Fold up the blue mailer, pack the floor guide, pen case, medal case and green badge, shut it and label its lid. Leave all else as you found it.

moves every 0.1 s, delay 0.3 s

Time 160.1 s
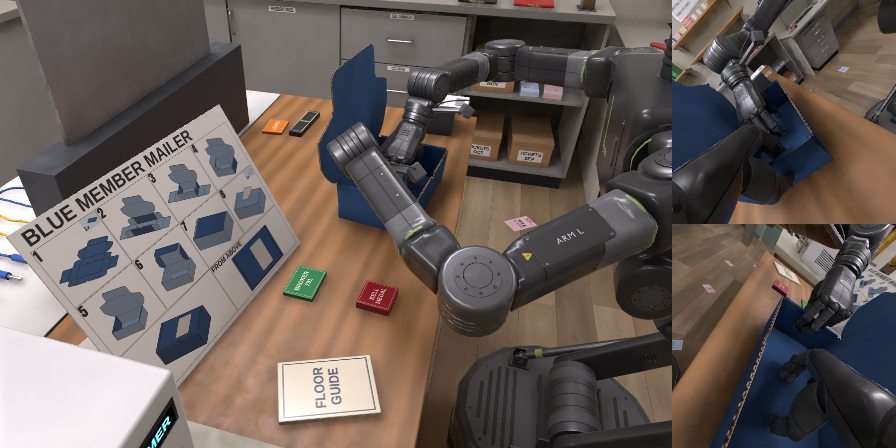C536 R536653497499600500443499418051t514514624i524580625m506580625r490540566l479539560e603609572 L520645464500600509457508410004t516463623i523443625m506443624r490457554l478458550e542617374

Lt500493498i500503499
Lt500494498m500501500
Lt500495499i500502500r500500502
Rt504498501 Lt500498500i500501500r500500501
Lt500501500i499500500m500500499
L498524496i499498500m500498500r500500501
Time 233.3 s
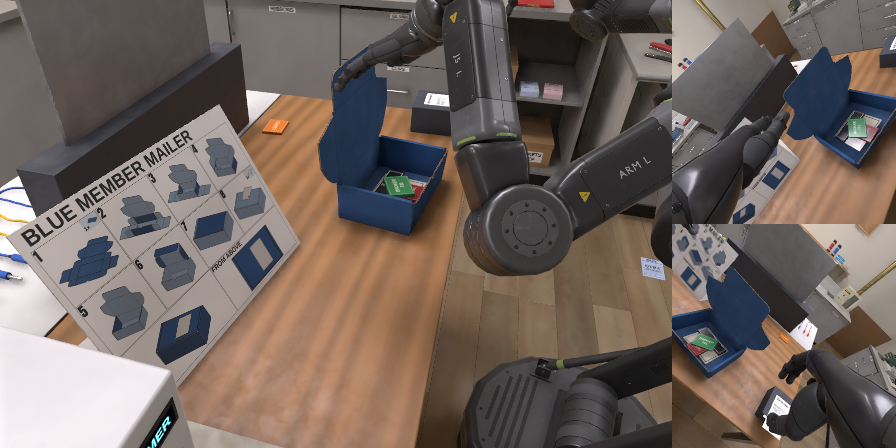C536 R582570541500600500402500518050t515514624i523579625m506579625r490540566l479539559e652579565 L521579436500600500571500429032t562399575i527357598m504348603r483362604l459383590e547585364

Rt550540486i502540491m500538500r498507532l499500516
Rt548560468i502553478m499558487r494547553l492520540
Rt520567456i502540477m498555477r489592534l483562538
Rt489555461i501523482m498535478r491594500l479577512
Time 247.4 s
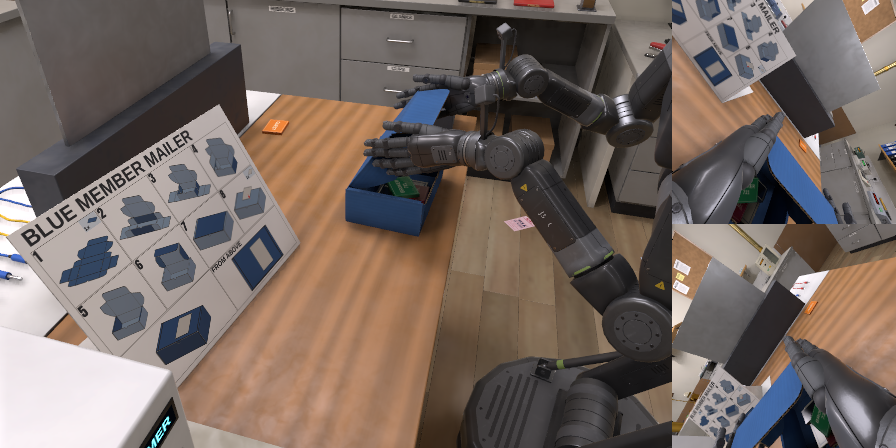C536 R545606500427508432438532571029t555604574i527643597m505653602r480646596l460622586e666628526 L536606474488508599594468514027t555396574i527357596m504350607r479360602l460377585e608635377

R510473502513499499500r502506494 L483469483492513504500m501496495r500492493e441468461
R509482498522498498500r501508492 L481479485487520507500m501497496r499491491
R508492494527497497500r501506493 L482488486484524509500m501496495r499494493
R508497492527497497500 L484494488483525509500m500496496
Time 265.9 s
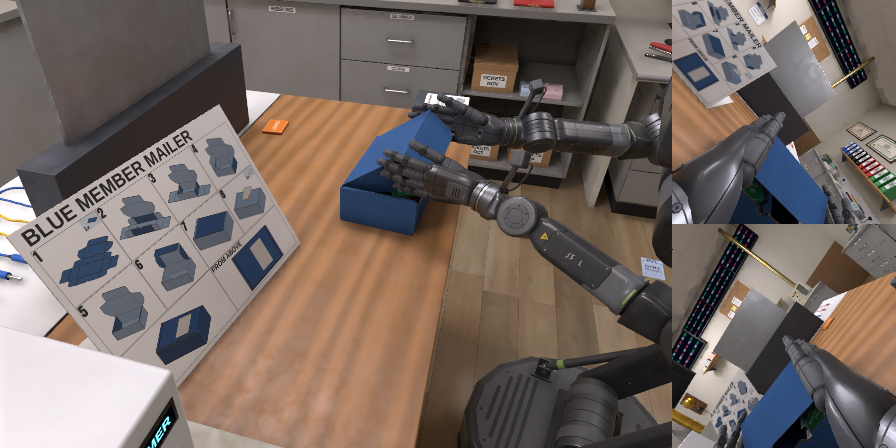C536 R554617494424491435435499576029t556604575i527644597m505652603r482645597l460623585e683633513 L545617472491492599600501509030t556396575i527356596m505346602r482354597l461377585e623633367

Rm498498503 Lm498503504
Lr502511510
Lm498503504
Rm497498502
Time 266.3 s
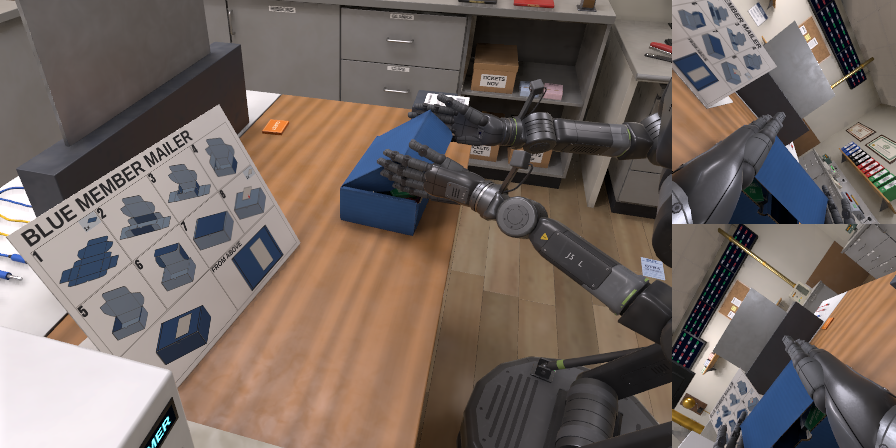C536 R554617494424491435435499576030t556604575i527644597m505654602r482645598l460623585e683633513 L545617472491492599600501509029t556396575i527356596m504347602r482355597l461377585e623633368

Lm498503503
Rr499490509 Lm498504504r502511510
Rm497497503
Rr500491509 Lr502510509
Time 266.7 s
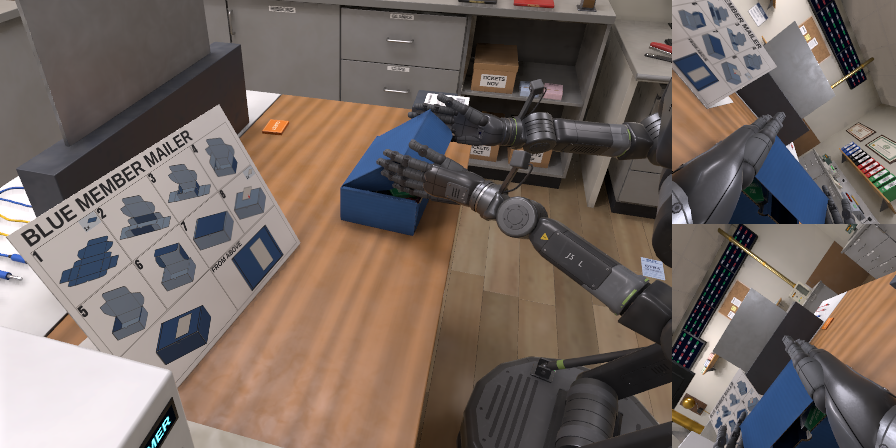C536 R554617494424491435435499576030t556604575i527644597m505654602r482644598l460623585e683633513 L545617472491492599600501509030t556396575i527356596m504346602r482356598l461377585e623633368

R499500496 Lr502509509
Rr501493507
Lm498503503
R499500496499497500500r501493506 Lr502510510
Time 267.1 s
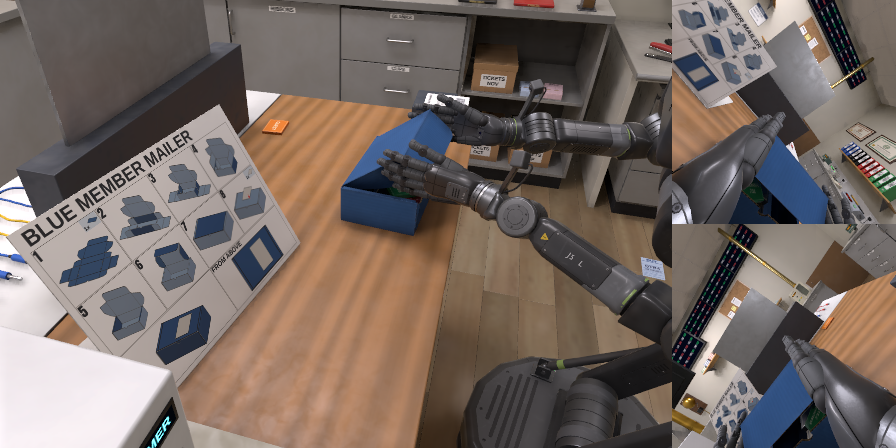C536 R554617494424491435435499576030t556604575i527644597m504654601r481643599l460623585e683633513 L545617472491492599600501509029t556396575i527356596m504347602r482357599l461377585e623633368

R499502497503497499500r502494506 Lr502509509
R499504498508497498500m497496504
R500507500516496495500 Lr502508508
R501510503523496493500m497496505r502495505 L501500504501503499500
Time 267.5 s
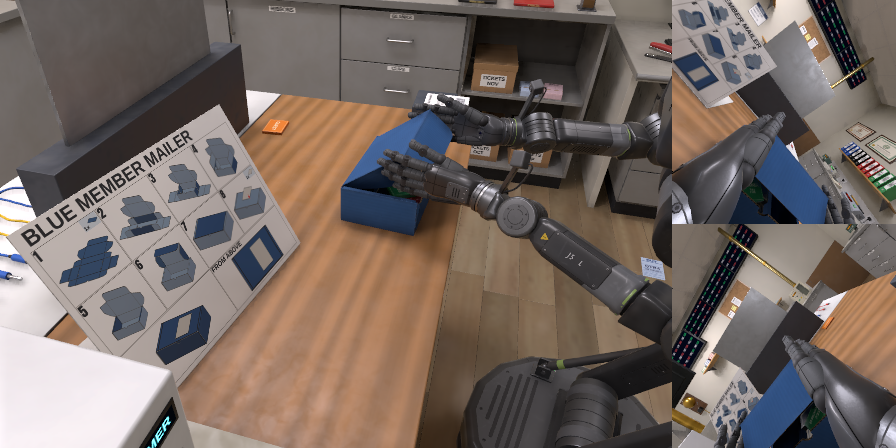C536 R554617494424491435435499576030t556604575i527644597m504654601r481643599l460623585e683633513 L545617472491492599600501509029t556396575i527356596m504347602r482356599l461377585e623633368

R502511506528496491500i500501499m498496505r502496504e493473556 L501500503r502507507
R502511508531496491500m498497504r503497503
R503511511533496490500i500500499r503498502 L501500502r501506506
R504510513535496490500m500498502 L500500501
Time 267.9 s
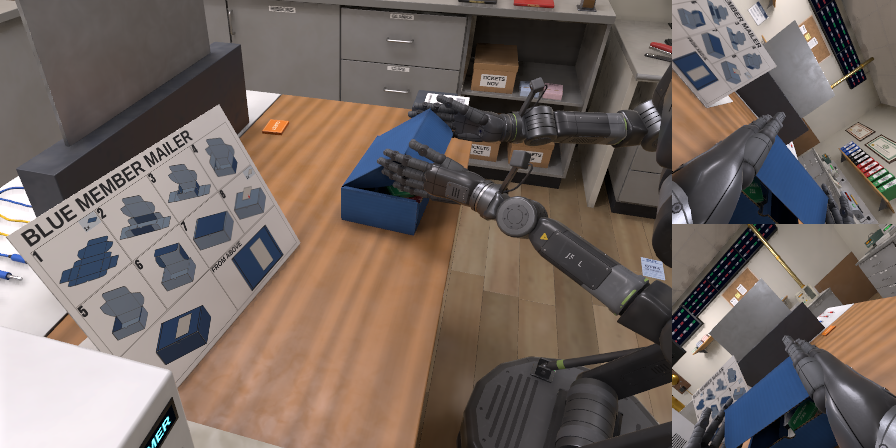C536 R555621495426513434433486573030t556604575i527644596m503653602r481641602l460623585e682629523 L546617472492492599600501509029t556396575i527356596m505347602r483357600l461377585e623633368

R505509515535496490500i500499501m501498502 Lm497502503r500505505
R505507516535497489500i500498502r499505495 L500500500r500504504
R504505516535498489500m502500500r499506494e480465531 Lm500499499
R503503515535498490500i500497503m501503497 L499500499m502498497r499502503
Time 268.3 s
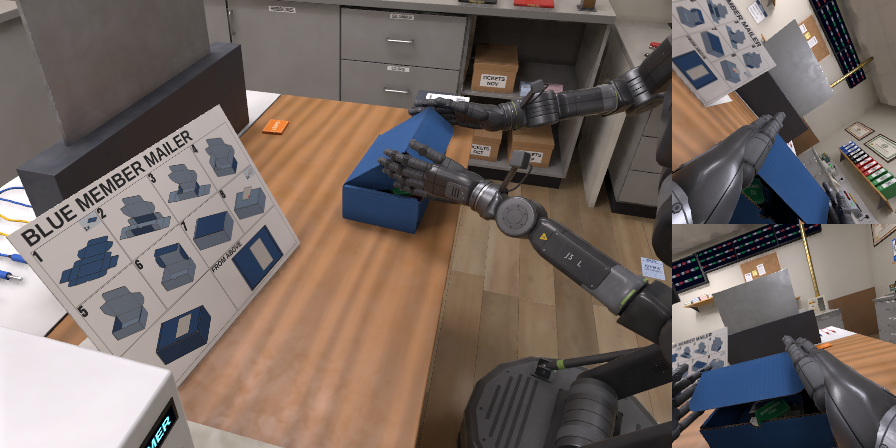C536 R557627500432550446427465559029t556604575i527645594m502650606r484639604l460623585e678617543 L546617472492492599600501508028t556396575i527356596m503349604r484358601l461377585e622632367

R502501511533498490500i500498502m501504496r499502497 Lr499502502
R501500505531498490500i500498503 L499500498r499503503
R498498496526498492500i500498503 L498500496r498501501
R495498488520498494500m502500500 L497500493r498499498
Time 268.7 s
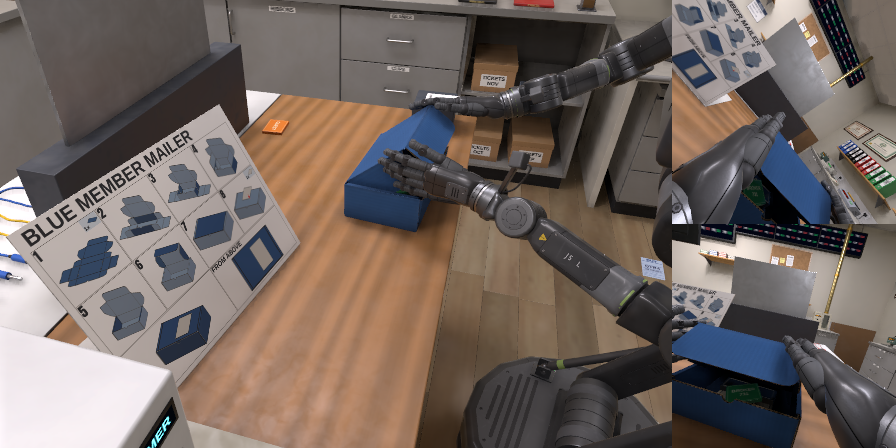C536 R559630507443579477420453537029t556604575i527643596m504651605r483644598l460623585e671604555 L546617472493491599600501507029t556396575i527356596m503348603r484359602l461377585e622632366

R491499479514498495500i500499501m503501499e467504491 L495499488
R490499477510499497500i500501499m502500500e469505489 L492499486499500500500r499499497
R493499484i500502498m501500499 L483497496489498501500r499496495
Rm500501499 L475493510478495502500r500495494e442491488
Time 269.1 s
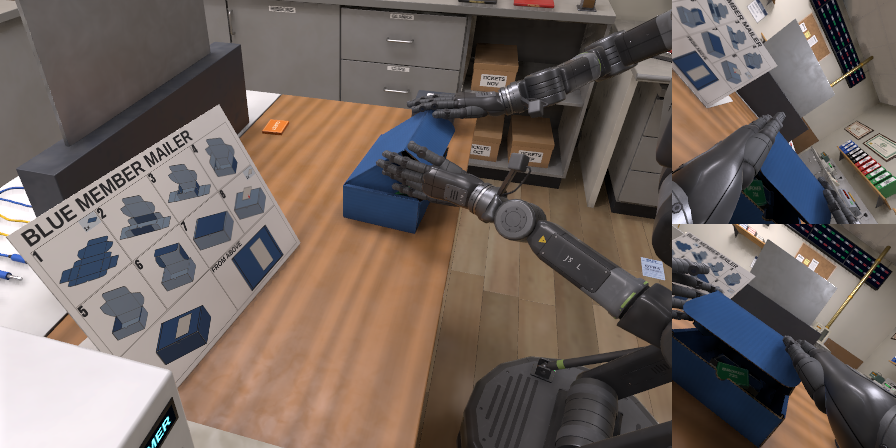C536 R559630507452588503414452520029t556604575i527642599m504654602r482645597l460623585e662601556 L545617470493492599600501507029t556396575i527356596m504347602r483360603l461377585e621632365

R500500500500500499500m500499500 L470491518471493503500e425489497
L470492520469492504500r500496495e425487509
Ri501499501 L472494520469495503500r500496495
L474494520468500501500
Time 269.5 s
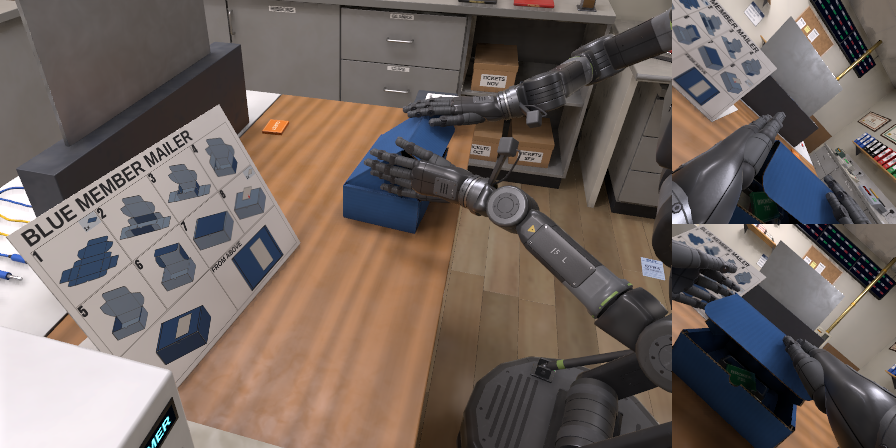C536 R557630501453588509413453516031t556604575i526644596m505655600r482645597l460623585e653602553 L537616470489510599599504510029t556396575i527356596m504347602r482360603l461377585e610630360

R500500500 L480498517470507497500
L486500513473513494500
L493503509477519492500
Ri500499501 L497504507480523490500
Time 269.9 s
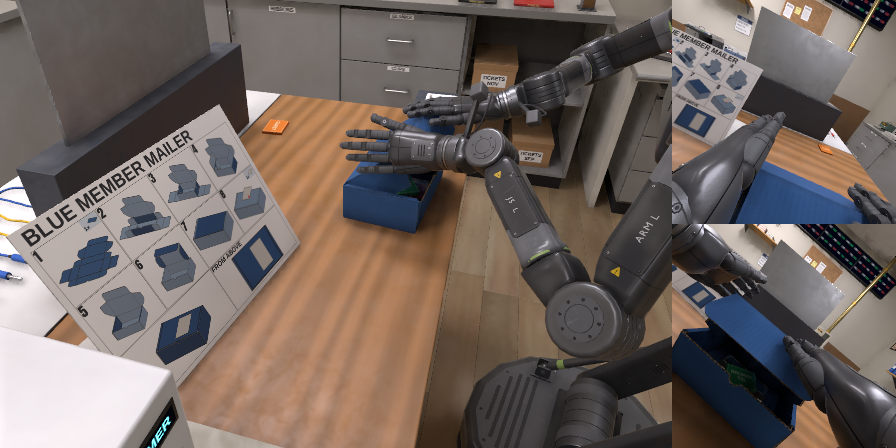C536 R556630502454588509413453516030t556604575i527644596m505653602r482645597l460623585e653602553 L526616478485550585599512511029t556396575i527356596m504347602r483359602l461377585e581623366

L500507504483525490500
L501509502485526492500
L502513500487528495500
L501516498488529498500
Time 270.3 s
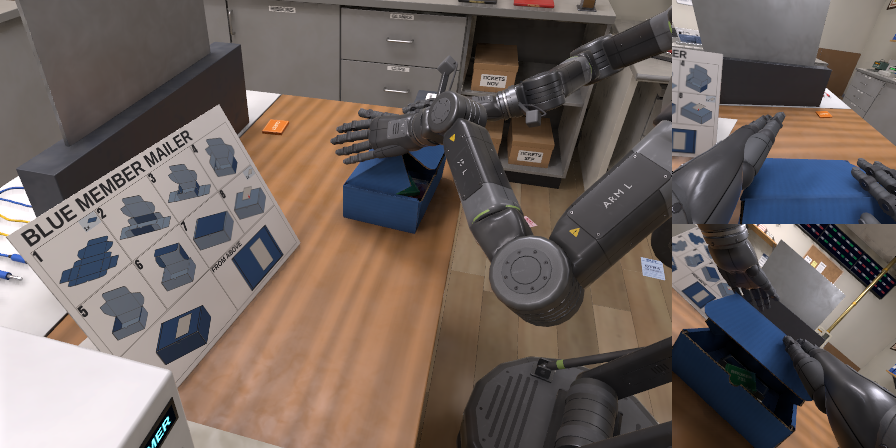C536 R556630502454588508413453516030t556604575i527644597m505653602r482645597l460623585e653602553 L525619481512574566598500482029t556396575i527356596m504347602r483359602l461377585e560609370

L501519495490529501500
Ri500499501 L501521494492530504500
L501522493494530505500
L501522493495528506500
